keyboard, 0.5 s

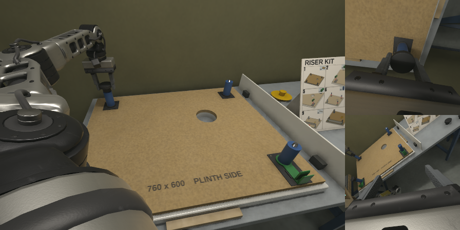R 362 96 -119, 0 58 81, 96 22 -16, 110. L -291 329 621, 0 100 0, -100 0 -9, 52. Base. Head 50 38. Camera 1233, 0 62 79, 100 0 0

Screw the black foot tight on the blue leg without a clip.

L> z11
